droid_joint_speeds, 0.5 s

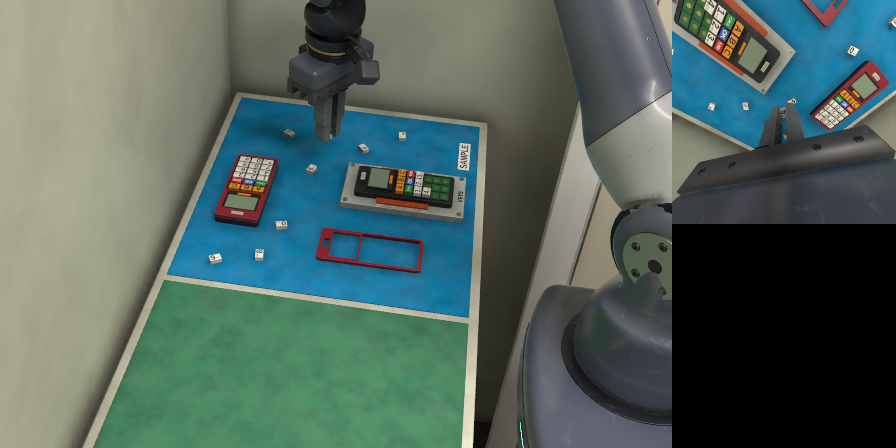R joints 41 46 79 0 55 -5, 440 -327 77, 1 -1 -100, 58 82 0, 9. Torso joints 537. Base. Camera 318 643 772, 8 -74 -66, -99 -15 5

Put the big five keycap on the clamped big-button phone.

[0.31, -0.31, 0.77, 0.00, -0.47, 1.29, 0.93, 0.000, 0.000, 0.000, 0.000]
